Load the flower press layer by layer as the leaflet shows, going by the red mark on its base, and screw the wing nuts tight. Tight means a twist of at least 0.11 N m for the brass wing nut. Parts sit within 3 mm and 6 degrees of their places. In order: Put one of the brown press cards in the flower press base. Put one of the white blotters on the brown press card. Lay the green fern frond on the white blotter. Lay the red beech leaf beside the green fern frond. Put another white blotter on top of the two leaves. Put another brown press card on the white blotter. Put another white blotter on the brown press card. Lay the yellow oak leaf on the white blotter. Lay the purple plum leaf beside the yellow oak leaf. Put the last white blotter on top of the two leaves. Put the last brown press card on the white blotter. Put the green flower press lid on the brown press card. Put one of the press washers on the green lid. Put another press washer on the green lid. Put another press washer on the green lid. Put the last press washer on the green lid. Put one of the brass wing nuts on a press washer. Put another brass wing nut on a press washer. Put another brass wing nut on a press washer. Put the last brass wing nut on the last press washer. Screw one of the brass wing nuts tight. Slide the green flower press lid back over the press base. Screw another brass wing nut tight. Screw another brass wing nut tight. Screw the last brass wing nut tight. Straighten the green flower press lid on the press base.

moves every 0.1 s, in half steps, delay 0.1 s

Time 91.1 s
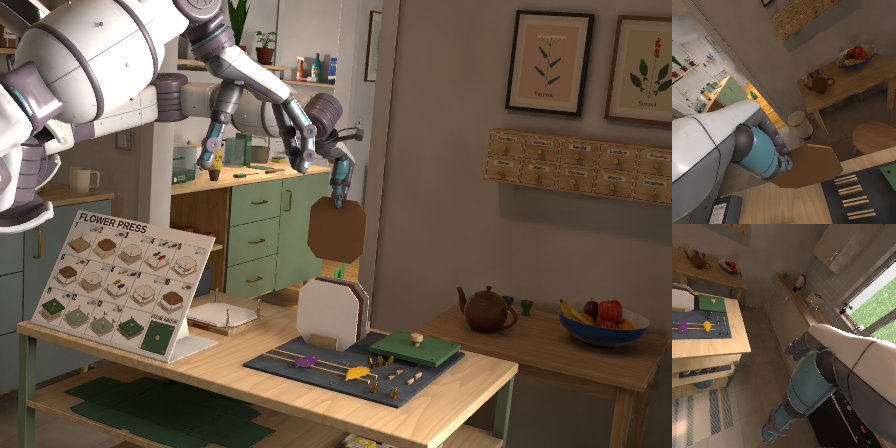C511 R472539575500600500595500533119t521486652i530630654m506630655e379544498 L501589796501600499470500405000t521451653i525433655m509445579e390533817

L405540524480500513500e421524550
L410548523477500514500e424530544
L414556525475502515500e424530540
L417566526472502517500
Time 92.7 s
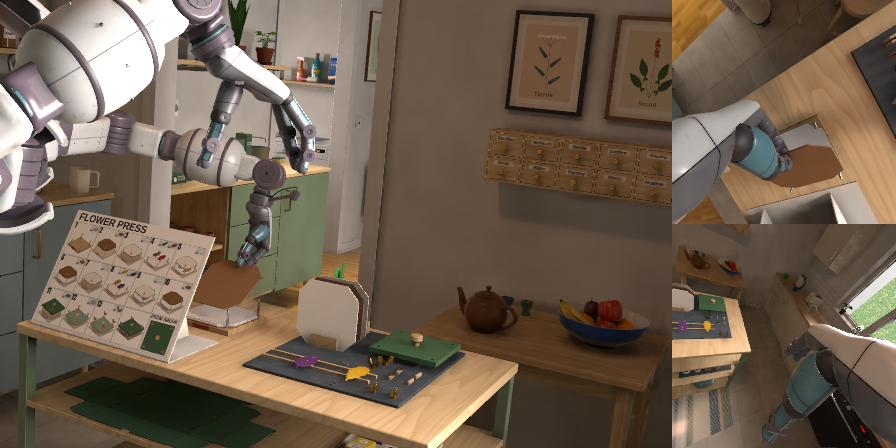C511 R473539575500600500595500533119t521486652i530630654m506630655e379545498 L448640805459559430488421441000t521451653i525433655m509445579e354560834

L493526494
hold
hold
hold
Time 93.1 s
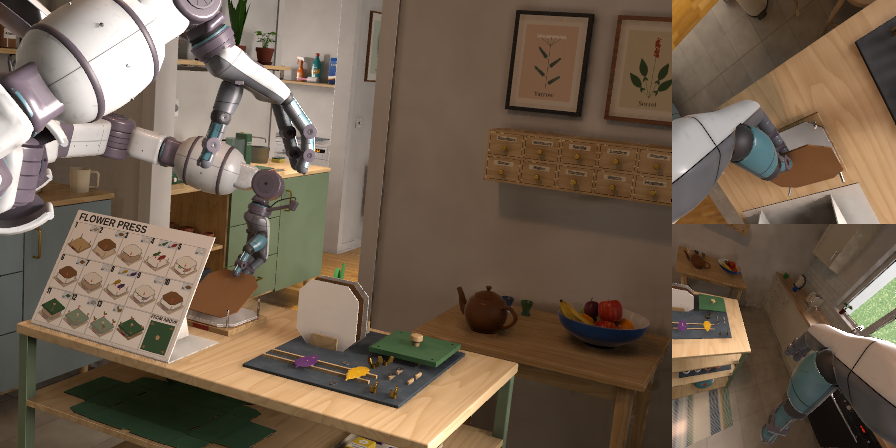C511 R472539575501600500595500533119t521486652i530630654m506630655e379545498 L448641804459559430488421440000t521451653i525433655m509445579e354561833

hold
hold
hold
L501500498
hold
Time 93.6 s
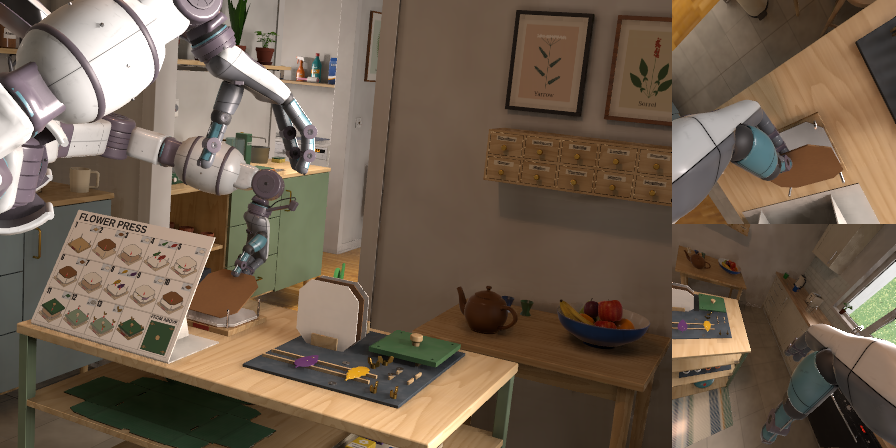C511 R473539575500600500595500533119t521486652i530630654m506630655e379545498 L448642804459559430488421440000t521451653i525433655m509445579e354561833

hold
L497506495498502499500e498494499
L495514490499502498500
L498516493499502498500
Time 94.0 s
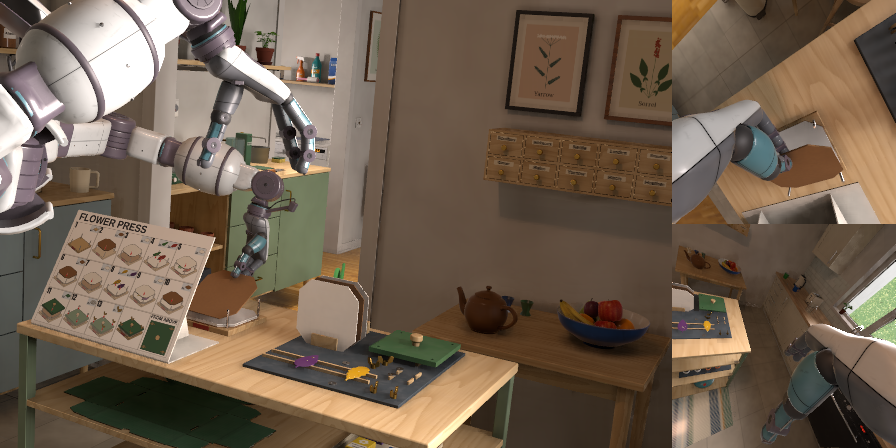C511 R473539575501600500595500533119t521486652i530630654m506630655e379544498 L447643803459559431486421441000t521451653i525433655m509445579e354560833

L497516497
hold
hold
hold
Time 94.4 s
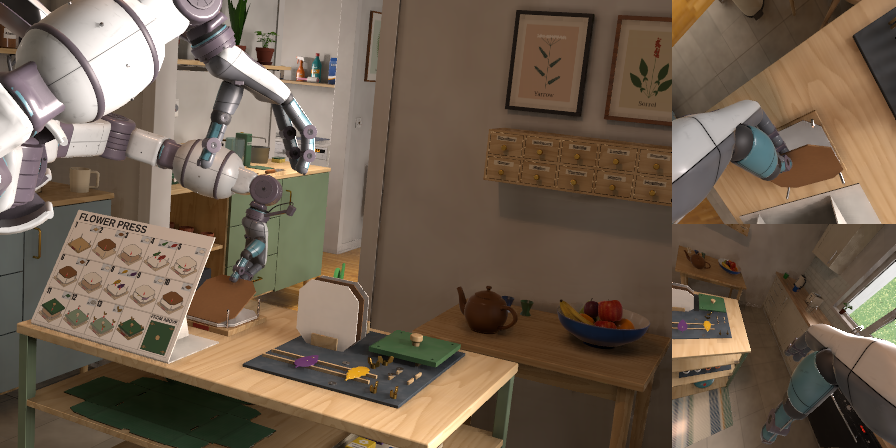C511 R473539575500600500595500533119t521486652i530630654m506630655e379544498 L447645803459559430486420441000t521451653i525433655m509445579e354561833

L500500500
Lt501494498i501507498m500499500
L501502502t500498499i500502499m500499500
L503506503t500501500i500499500m500501500
L503510503502500499500m500501500
L503512505506500495500t500501500i500499500
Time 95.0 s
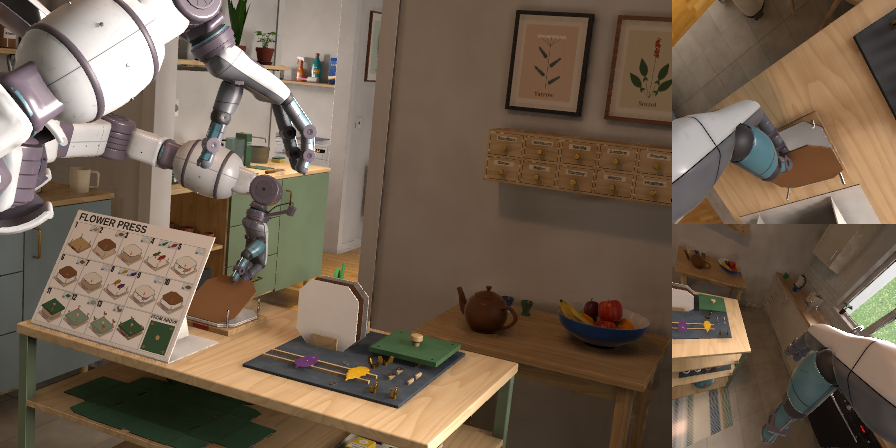C511 R473539575500600500595500533119t521486652i530630654m506630655e379544498 L447646803459559431485421441000t521452653i525431655m509445579e355562833

L502522507513500491500i500499500
L502534507522500488500t500503500i499497500
L505538506522500488500t500508500i499492500m500500502
L505536506518500489500t500508500i499492499m500500505
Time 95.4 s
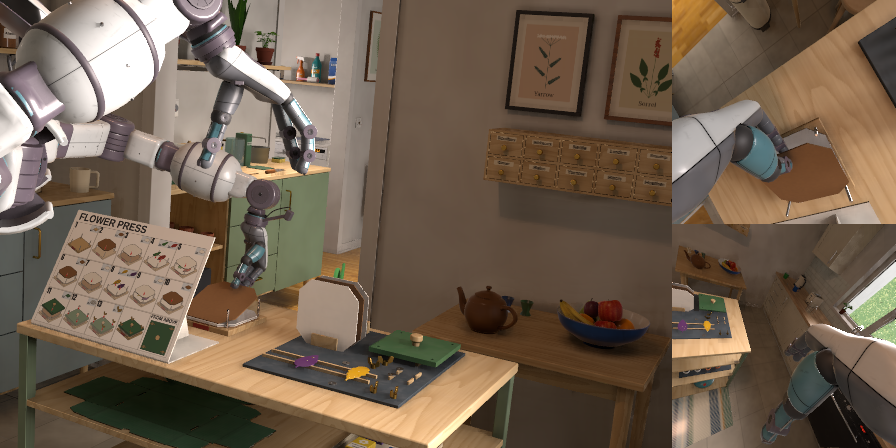C511 R472539575500600500595500533119t521486652i530630654m506630655e379544498 L448653805463571439480430431000t521455653i524428655m509445579e353562834

L507526510511500491500i499494500m500503507
L508516515506500495500m500501509
L509510517m500500506
L512508516i500501500m500499505
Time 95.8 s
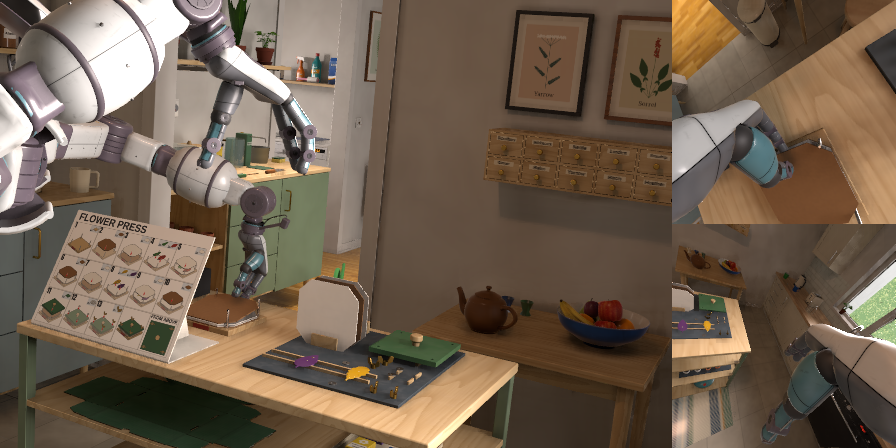C511 R473539575501600500595500533119t521486652i530630654m506630655e379544498 L450657808466575443477435428006t521461653i523422655m509447588e353564834

L515498521
L514490523m500500503
L509490517m500499502e506490500
hold
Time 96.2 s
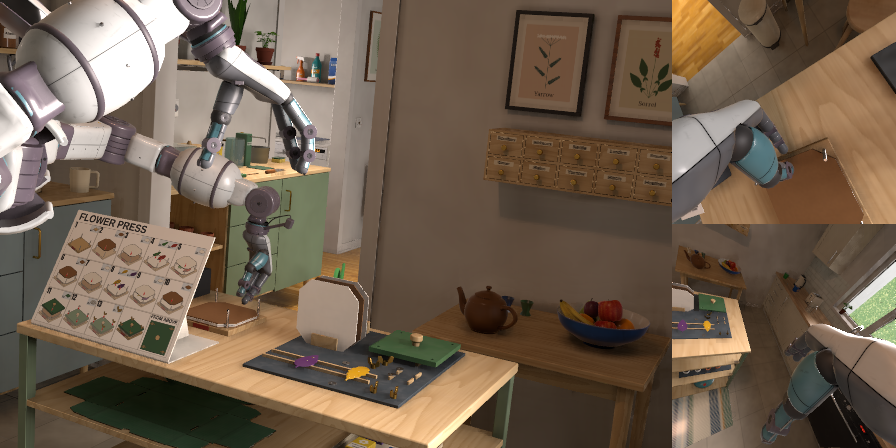C511 R473539575500600500595500533119t521486652i530630654m506630655e379544498 L453656812466575443477435428006t521461653i523423655m509446592e355563833

hold
hold
L531476474512498493500i500502500
L561454447522498488500t500496500i500505500
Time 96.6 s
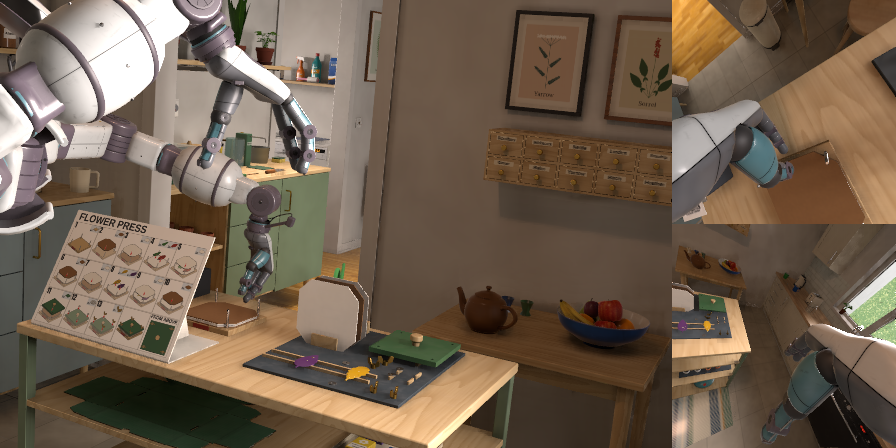C511 R472539575500600500595500533119t521486652i530630654m506630655e379545498 L455655811468577445477438425007t521461653i523423655m509446593e356562833

L574442432525500485500
L572448432525498485500i500503500e555474483
L572446434525498485500t500499500i500502499e560472480
L571446437525498485500t501495499i501507498m500500498e566474476
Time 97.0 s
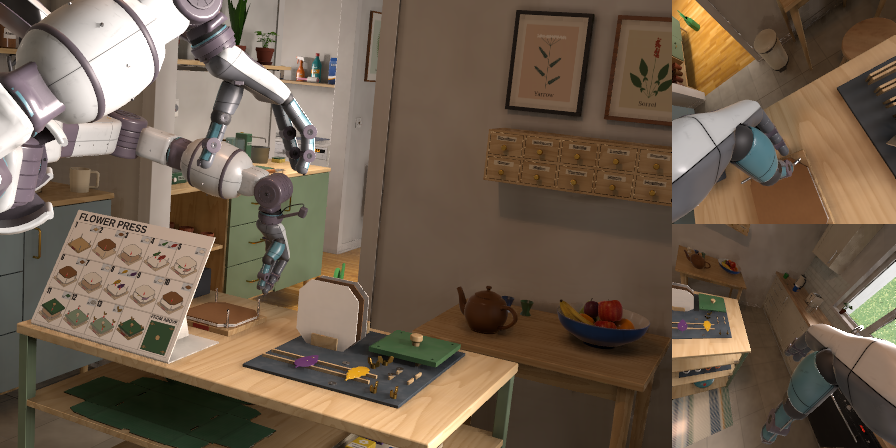C511 R473539575500600500595500533119t521486652i530630654m506630655e379544498 L470645799477588459472454416001t521457653i524427655m509446593e368557830

L569450437523498486500t500499500i500500501m499500500e571476471
L573446436525498485500t500498499i500502499e575472466
L572448434525498485500t501494498i501506498m500500497e578474460
L572448434525498486500t500501501i500498500m500500501e580474455
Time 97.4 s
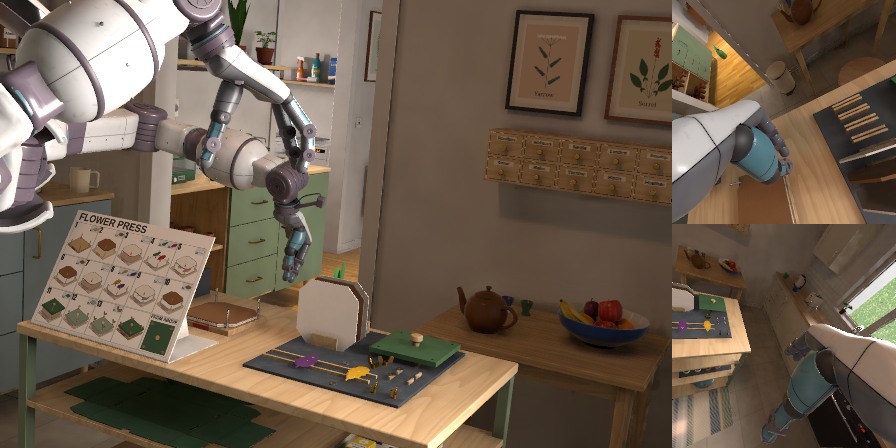C511 R472539575500600500595500533119t521486652i530630654m506630655e379544498 L486634787488596477470474408000t522455652i524430654m508446592e384551823

L571448435525498486500e582474449
L569450435525498486500e581472445
L564458440524500488500e578476442
L562462445522500488500e571480442
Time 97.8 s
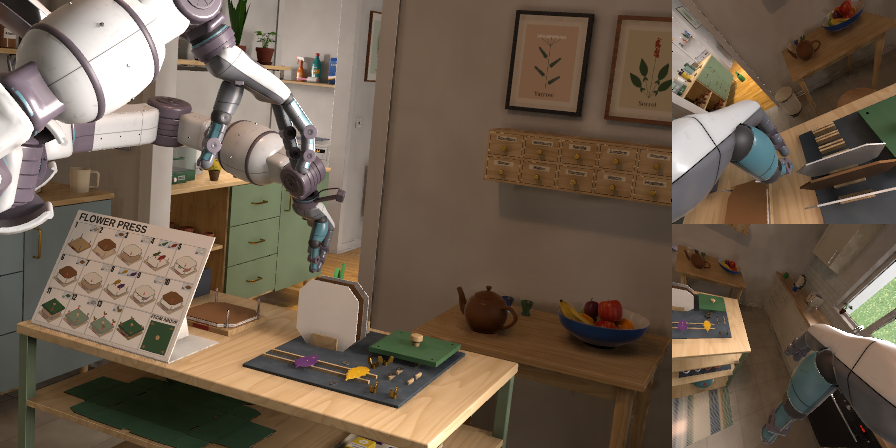C511 R473539575500600500595500533119t521486652i530630654m506630655e379545498 L503622772498600497469496405000t521456653i524428655m508446593e402545811

L555478449520498489500e563488443
L546500457517498491500e555498447
L528520475512500493500
L509538490
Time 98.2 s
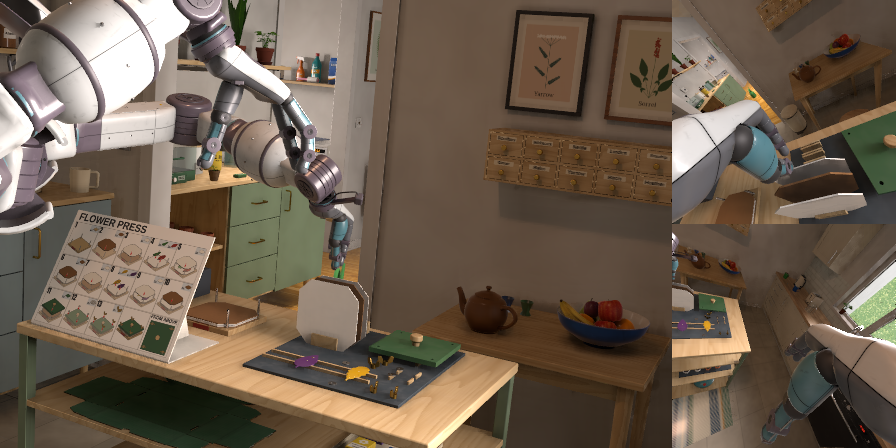C511 R473539575500600500595500533119t521486652i530630654m506630655e379544498 L514620764505599509470510405000t521456653i524428655m508446593e413544801

L500530500
hold
hold
hold
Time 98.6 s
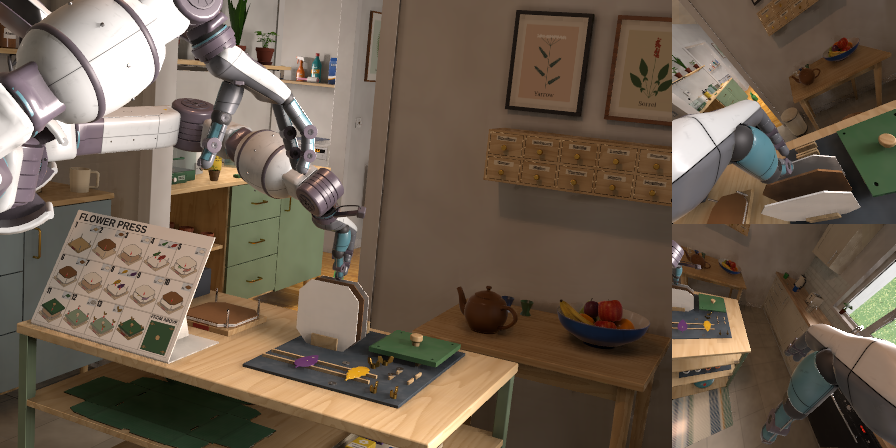C511 R473539575501600500595500533119t521486652i530630654m506630655e379544498 L514624764505599510470511405000t521456653i524428655m508446593e414547800

hold
hold
hold
hold
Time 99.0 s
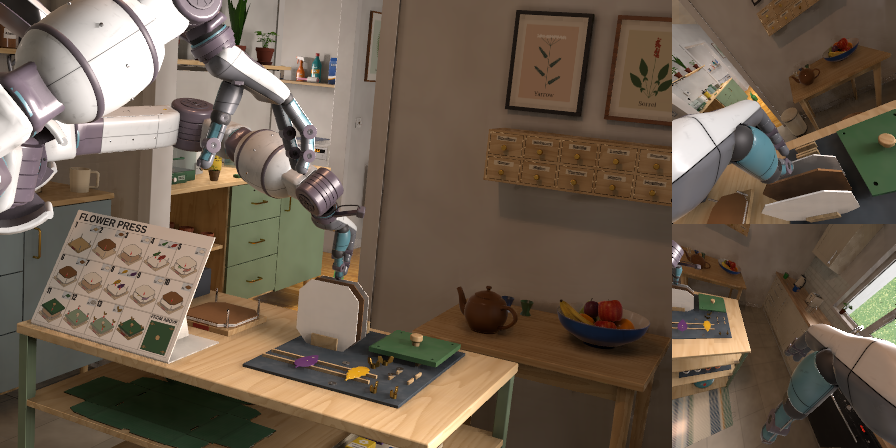C511 R473539575500600500595500533119t521486652i530630654m506630655e379544498 L514624764505599510470511405000t521456653i524428655m508446593e414547800

hold
hold
L499514498502500499500
L497528495
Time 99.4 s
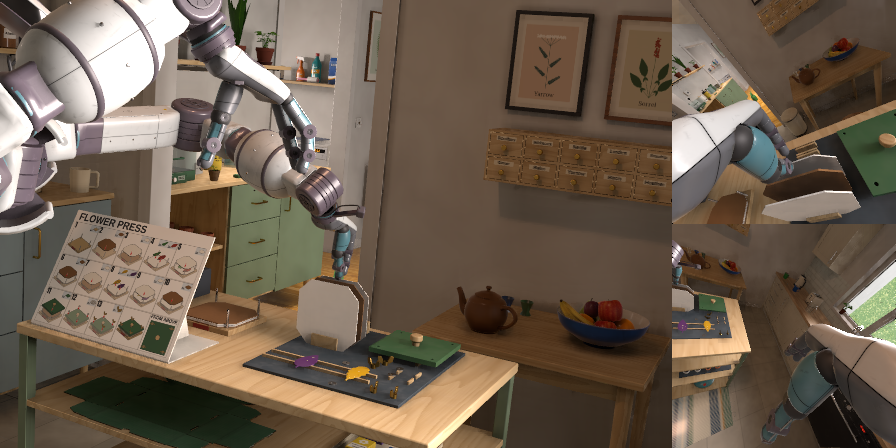C511 R472539575501600500595500533119t521486652i530630654m506630655e379544498 L513625764506599510470512405000t521456653i524428655m508446593e414547800

L497532495502500499500
L499524498
L498514499e503500497
hold
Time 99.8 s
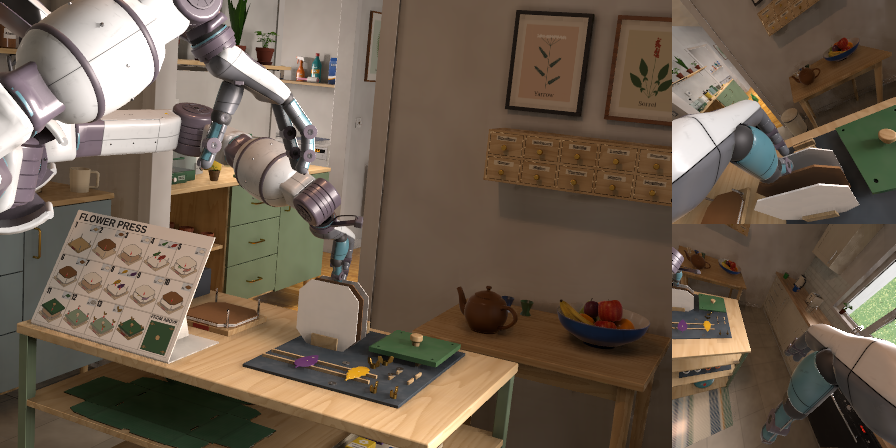C511 R473539575500600500595500533119t521486652i530630654m506630655e379544498 L513630764506599511471513405000t522453653i524428655m508446593e414550800

Lt499504500
Lt499504501
Lt499501501i500501500
Lt499499501i500504500
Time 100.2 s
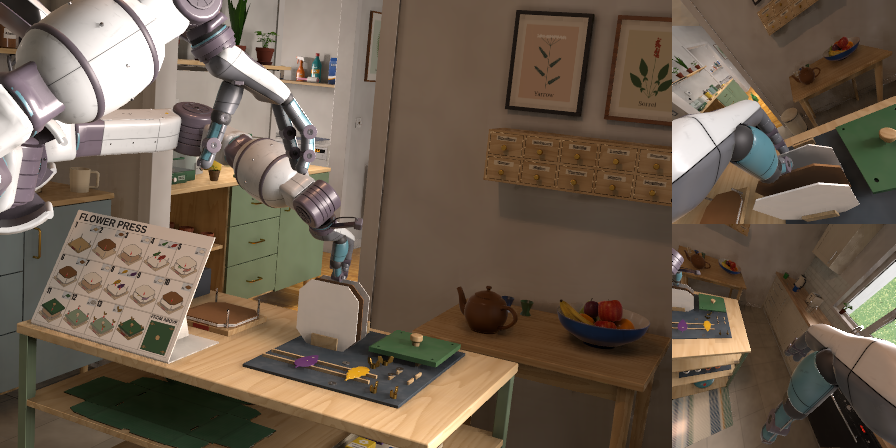C511 R473539575500600500595500533119t521486652i530630654m506630655e379544498 L513630764506599511471513405000t522453653i524428655m508446593e415549800

Lt499497500
Lt499496500i500505500
Lt499499500
Lt500499500i501503499m500500499
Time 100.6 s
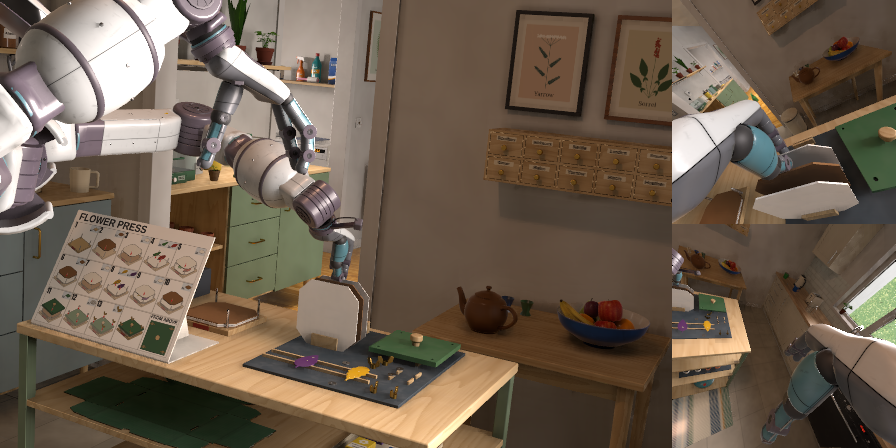C511 R473539575500600500595500533119t521486652i530630654m506630655e379544498 L513630763506599511470513405000t521451653i524431656m508446593e415549800

Lt501495498i501506497m500500496
Lt501492497i501508497
Li501508497m500500496
L500494500t501492497m501500496
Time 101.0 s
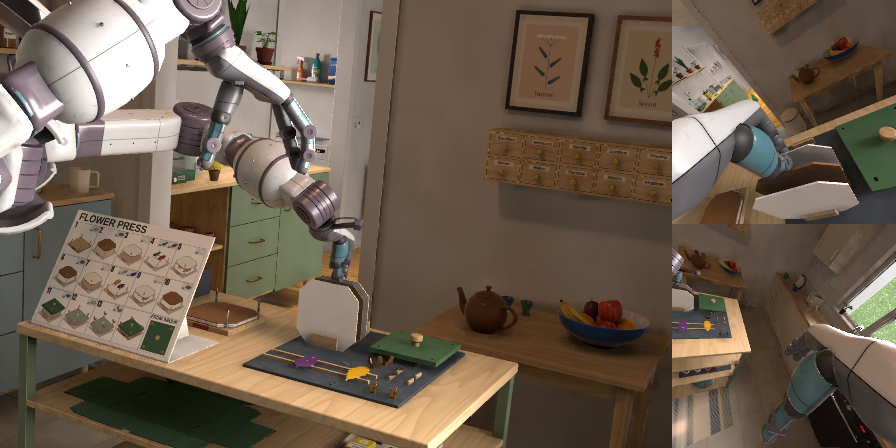C511 R473539575500600500595500533119t521486652i530630654m506630655e379544498 L513630763506599511470513405000t522450653i525432655m508445589e415549800

L500468500m501500496
L500436500m500500496
L500410500m500500496e493454502
L500400500e492446500
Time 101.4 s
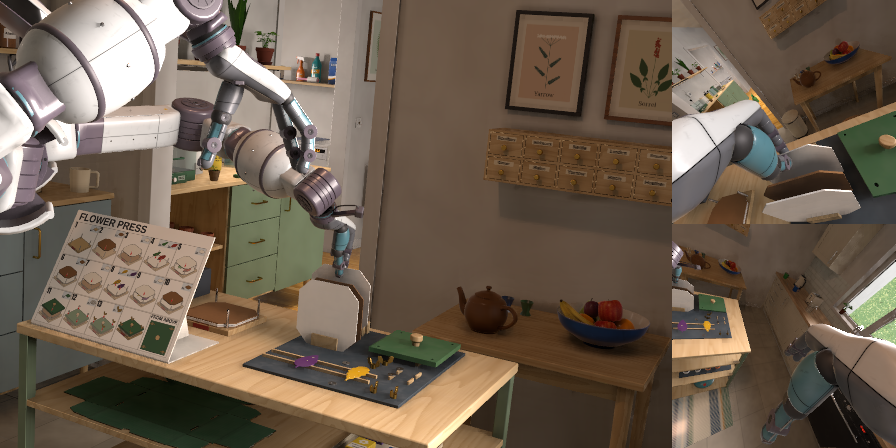C511 R473539575500600500595500533119t521486652i530630654m506630655e379544498 L513615763507599512470513405000t522450652i525432654m509445583e413544801

L500392500m500500496e490444499
L500392500e490446499
L498394499e493450496
L494398505499498502500m500499498e487454500
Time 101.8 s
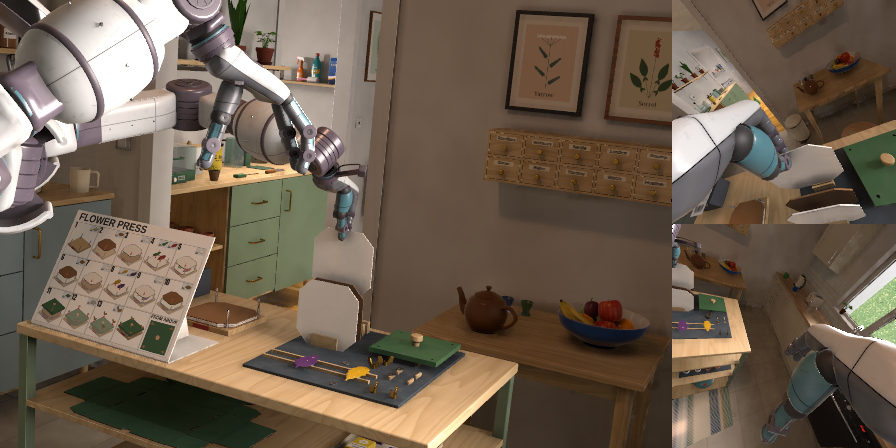C511 R473539575500600500595500533119t521486652i530630654m506630655e379544498 L513595763506599511470513405000t522450652i525432654m509445580e411532800

L469426526490500507500e460470528
L441468551478502512500e433494559
L423492569471502514500e413510575
L416506573468502516500e407522575
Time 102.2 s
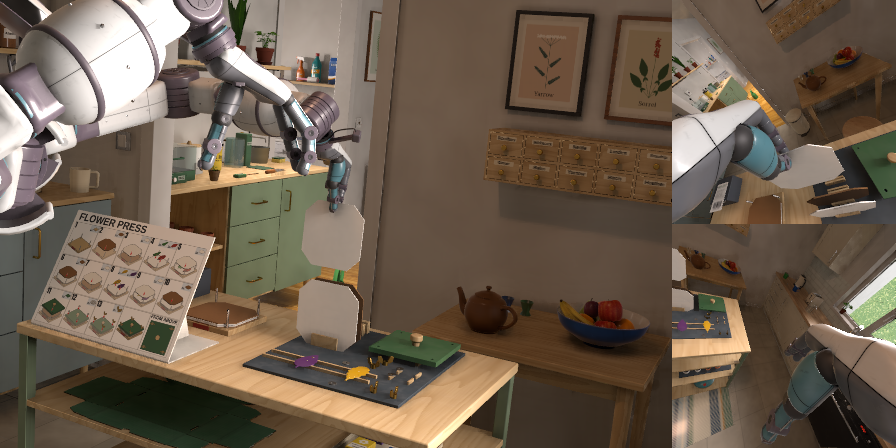C511 R473539575500600500595500533119t521486652i530630654m506630655e379544498 L499585773498600495469495405000t522450652i525432654m509444579e398529810

L416516573468502518500e406530570
L417530569468502518500e409534563
L423542565468502518500e411536555
L425546563468502518500e416536546
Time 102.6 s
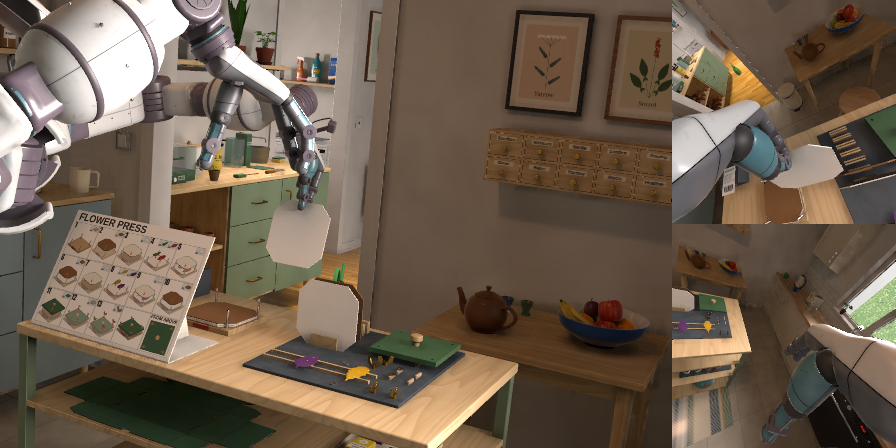C511 R473539575501600500595499533119t521486652i530630654m506630655e379545498 L481591786486595472470469410000t522450652i525432654m509444579e378536824

L428560562467502520500e424542538
L432568561470502518500e432544532
L437572557470502518500e438542526
L439578551470502518500e448542520
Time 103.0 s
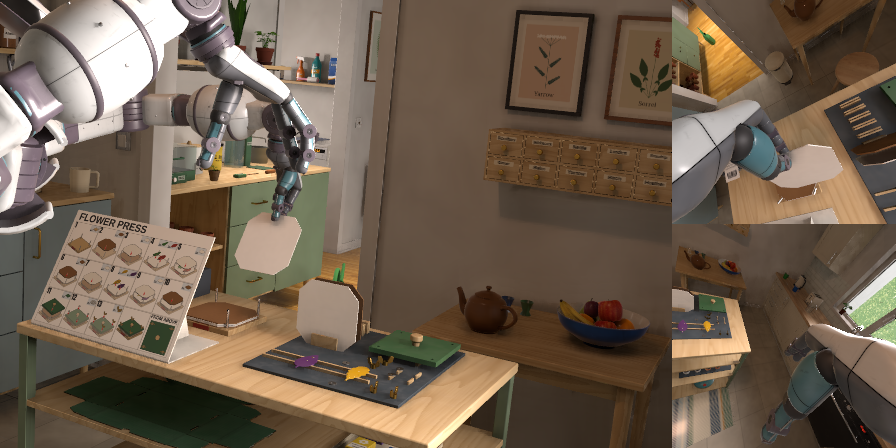C511 R472539575501600500595499533119t521486652i530630654m506630655e379545498 L466605798474583451474445420000t522450652i525432654m509444579e363545831

L442580548470502518500e454538516
L443588544472502519500e466540511
L450588535472502519500e475540507
L455592526472502517500e489538503
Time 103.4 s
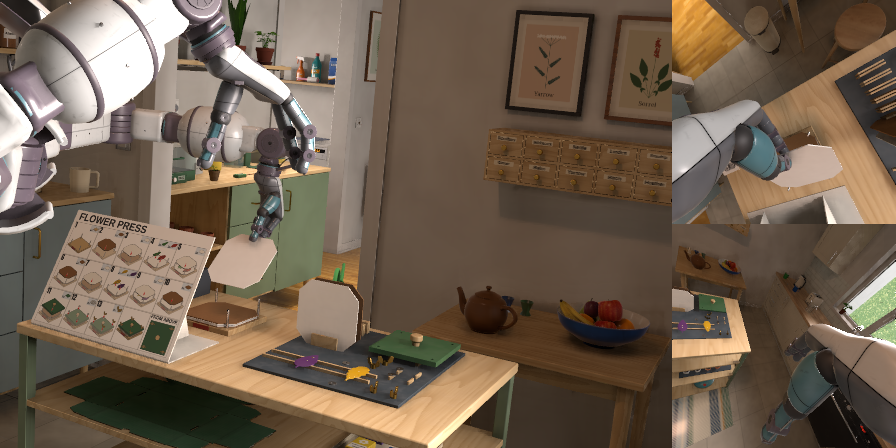C511 R472539575501600500595500533119t521486652i530630654m506630655e379544498 L453624805463566435481426435000t522450652i525432654m509444579e355553833

L464590515475502515500
L478574504480502513500
L485566494489502509500
L491550489t502492498
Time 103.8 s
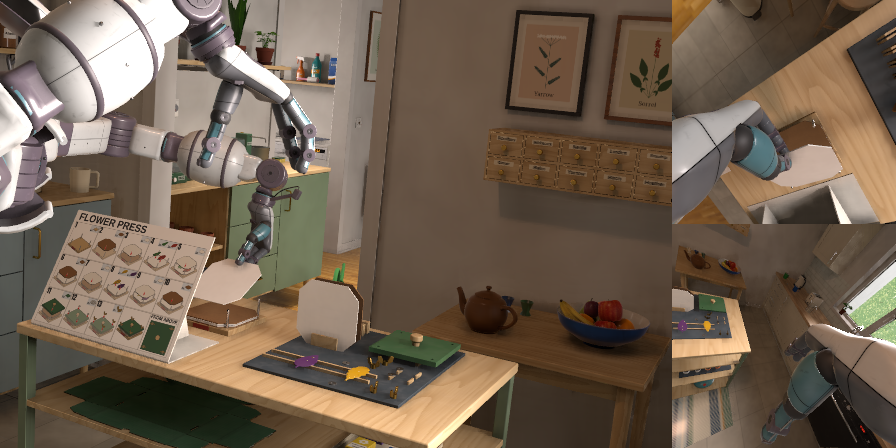C511 R473539575500600500595500533119t521486652i530630654m506630655e379544498 L449638806457554428487417446000t522450652i525432654m509444579e356561833

L497526491
hold
hold
hold
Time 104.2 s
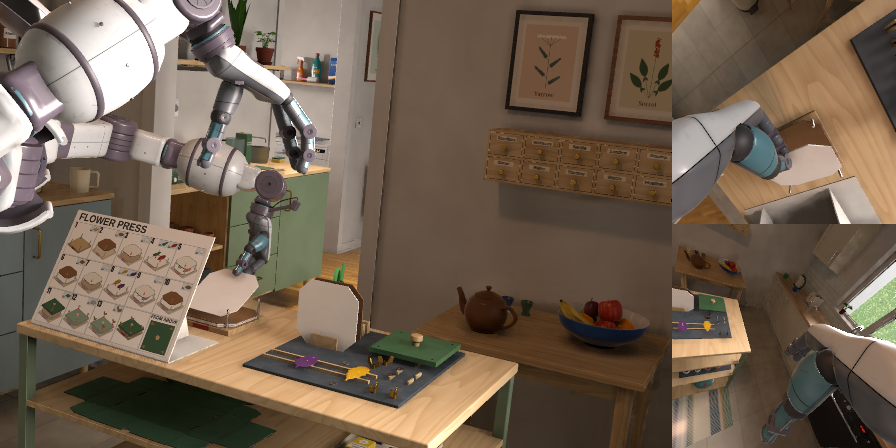C511 R472539575501600500595500533119t521486652i530630654m506630655e379544498 L448641805457554428487417445000t522450653i525432654m509444579e356562833

hold
hold
hold
L495508496
L492516493
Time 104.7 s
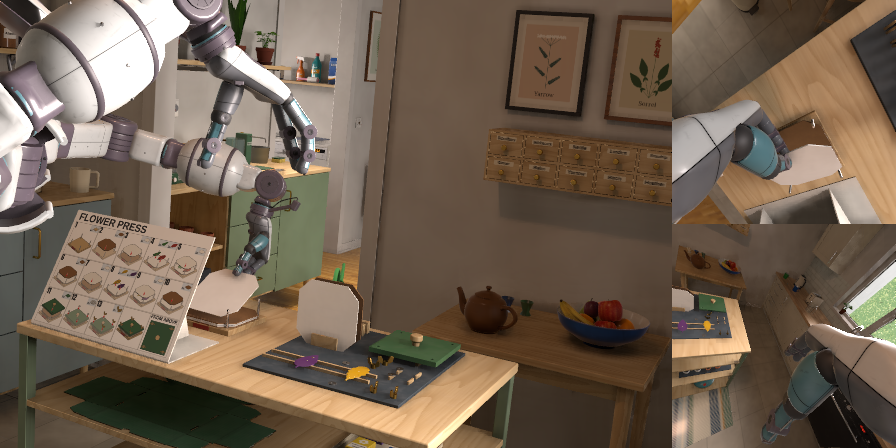C511 R473539575500600500595500533119t521486652i530630654m506630655e379544498 L448642804457555428487417445000t522450653i525432654m509444579e356563833

L493518494
L499514498
L501510498
hold
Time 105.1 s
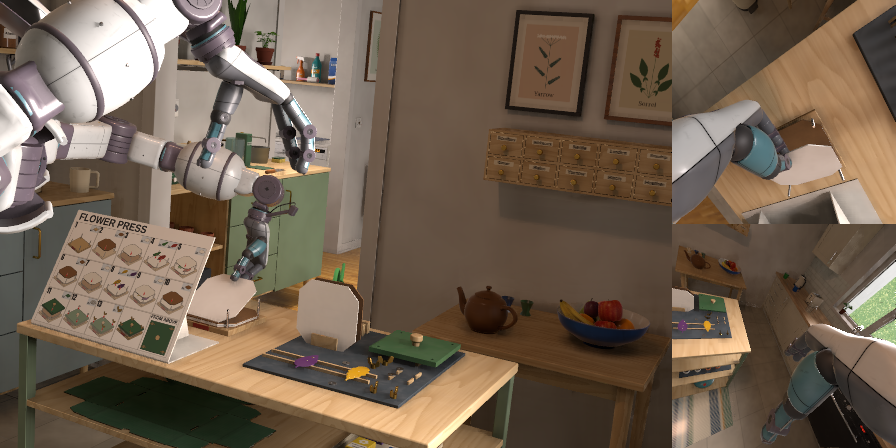C511 R473539575500600500595500533119t521486652i530630654m506630655e379544498 L447645804457554428487417445000t522450653i525432654m509444579e355564833

L500500500
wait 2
L500502500t502494498i501506498
L501506502501500498500t501498499i501502499
L503510503506500495500t500501500i500499500
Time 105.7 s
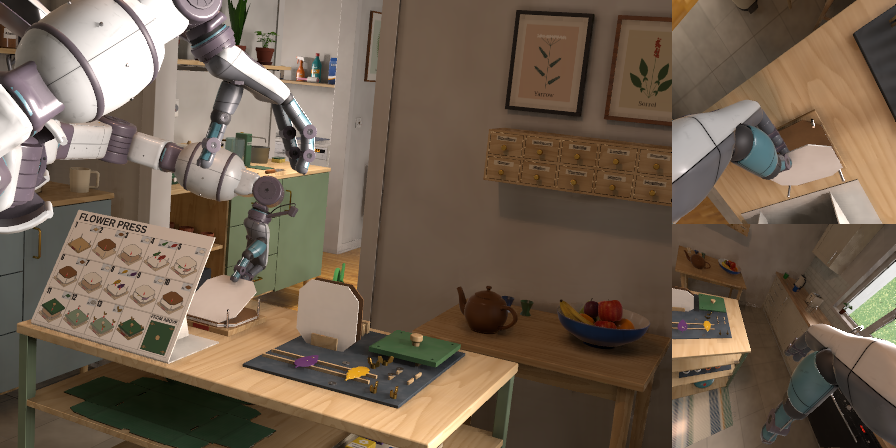C511 R473539575500600500595500533119t521486652i530630654m506630655e379544498 L447645804457555428487418445000t522450653i525432655m509444579e355564833

L503514505510498493500e491492503
L503524505520498487500t500501500
L502534507525500485500t500501500i500499500
L505536506523500484500t500503500i499497500
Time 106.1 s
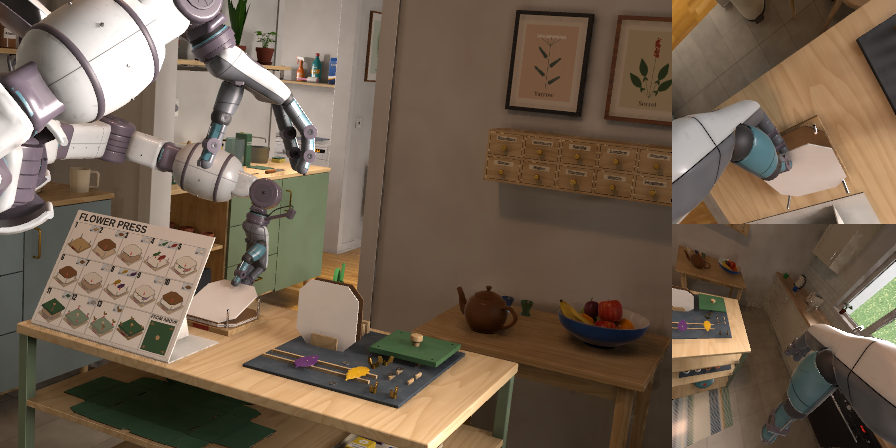C511 R473539575500600500595500533119t521486652i530630654m506630655e379544498 L448651805462567436481427435000t522452653i525430655m509444579e353563834

L504534507520500487500t500508500i499493500m500500502
L507522512513500491500t500511500i499491500m500499505
L510512515t500508500m500501505
L513506519t500504500i500497500m500501509
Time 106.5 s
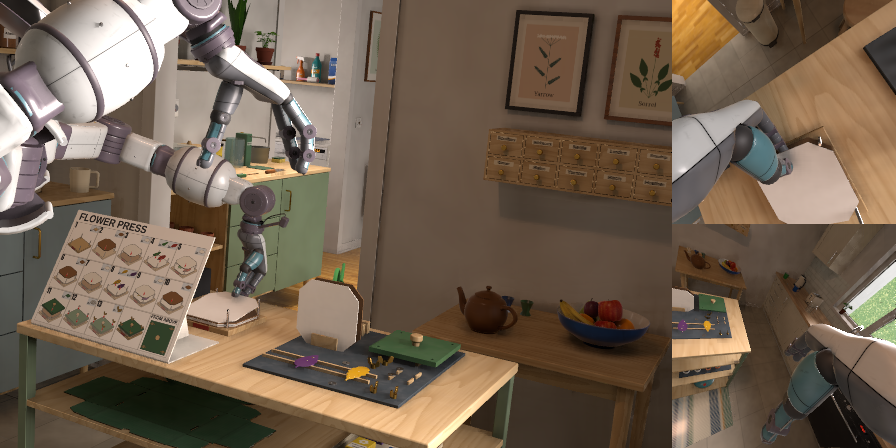C511 R472539575501600500595500533119t521486652i530630654m506630655e379544498 L449656808467575443476435428006t522460653i524423655m509444582e352564834

L513502520m500501506
L509478517t500499500i500502500m500499505
L507456510m500500503
L505464506m500500503
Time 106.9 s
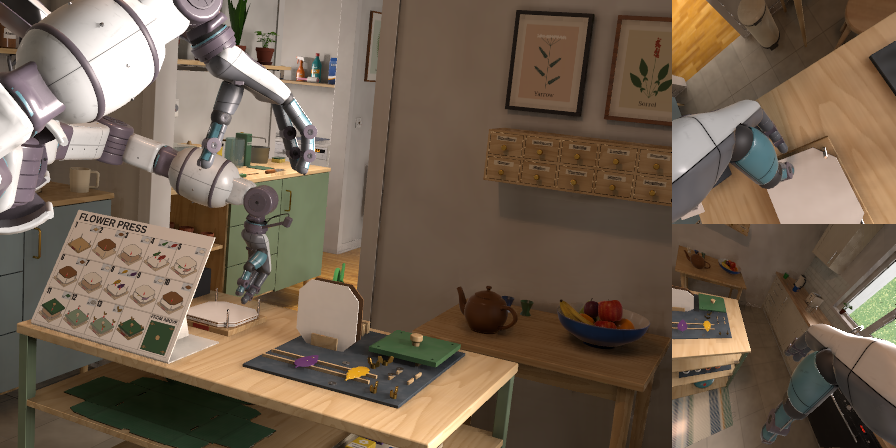C511 R473539575500600500595500533119t521486652i530630654m506630655e379544498 L452652812467575443476435428007t522461653i524422655m509445590e352563834

hold
Lm500500502
hold
hold
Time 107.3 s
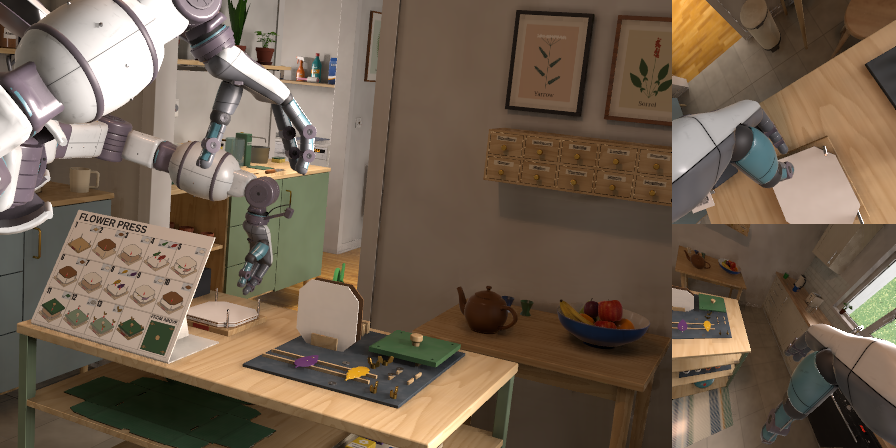C511 R473539575500600500595500533119t521486652i530630654m506630655e379544498 L452651812467575443476435428007t522461653i524423655m509445592e352563834

hold
Lt500502501i500497501
Lt499512503i498484503
Lt499531503i497466502
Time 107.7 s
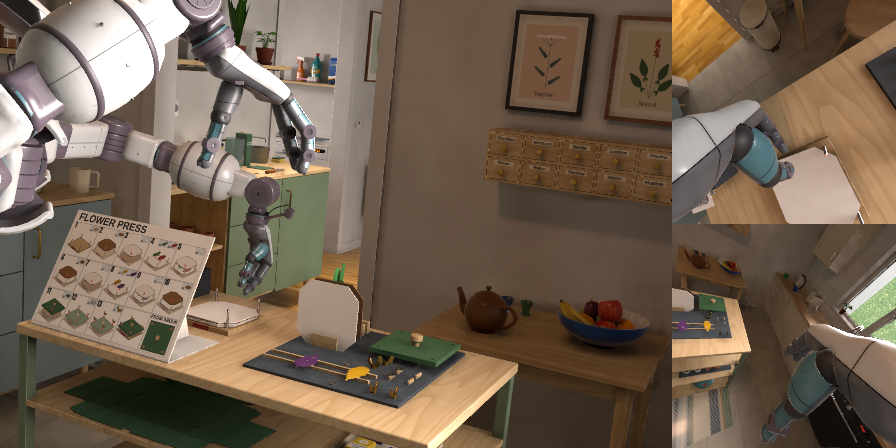C511 R472539575501600500595500533119t521486652i530630654m506630655e379544498 L452651812467575443476435428018t521467655i523414657m509445593e352563834

L500500500t500540500i498457498
Lt501540497i500467496
Lt501527495i501479495
hold
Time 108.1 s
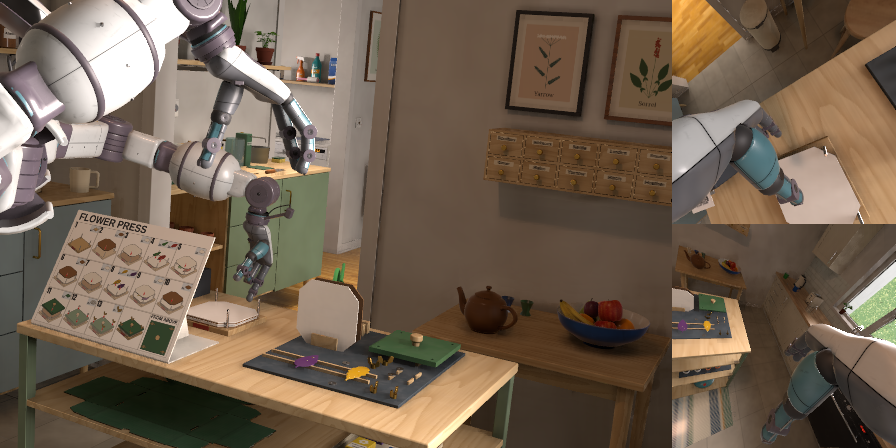C511 R473539575500600500595500533119t521486652i530630654m506630655e379544498 L452651812467575443476435428078t522508653i522375654m509445593e352563834

hold
Lt500502500
hold
hold
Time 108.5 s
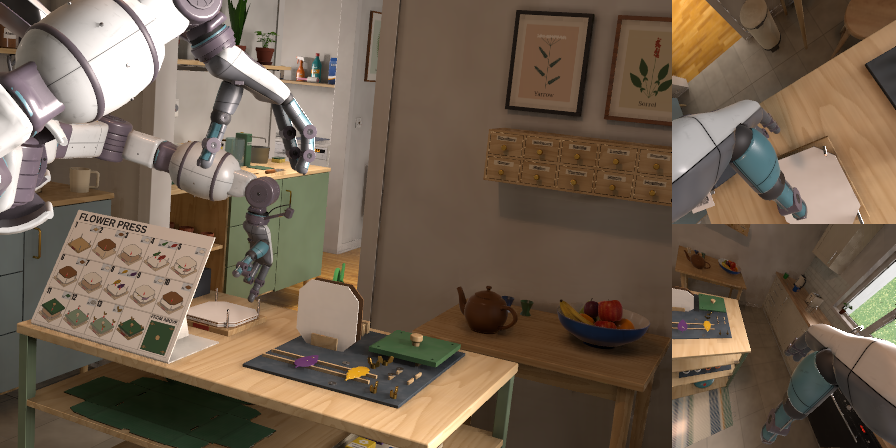C511 R473539575500600500595500533119t521486652i530630654m506630655e379544498 L452651812467575443476435428086t521514652i522371652m509445593e352563834

hold
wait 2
L500454492505514497500t500493501i500510502e499476502
L504408478510528493500t500489501i500513502e493460504
L506392458513532491500t500487501i500515502e493460502
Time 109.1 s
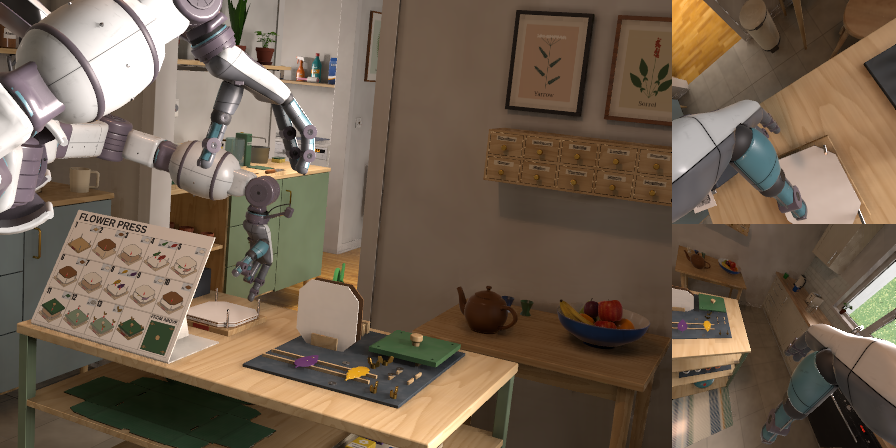C511 R473539575500600500595500533119t521486652i530630654m506630655e379545498 L452645811464577447470437428080t522510653i522376654m509445593e351558834

L503410438511532491500t500489500i500512500e500470500
L508432417509532490500t500489500i500511500e511476497
L510458403509532492500t500489500i500511496e524484495
L511480393507532492500t500490499i500511491e536492492
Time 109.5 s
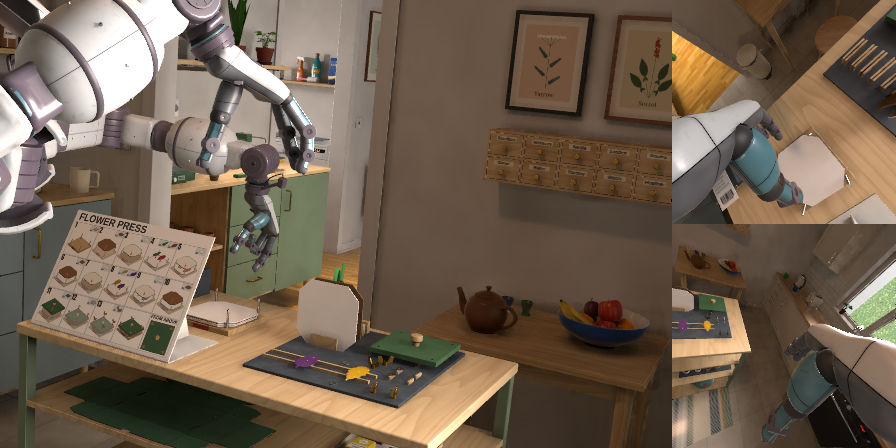C511 R472539575500600500595500533119t521486652i530630654m506630655e379544498 L453627797460584464449447433057t522496653i522392654m509445593e353553834

L510498388507534490500t500490493i501511486e541498489
L510510388505534489500t502488485i502508486e545502488
L512516387506532487500t502489482i501504492e553504484
L516526390504532487500t501495489i501502494e558510481
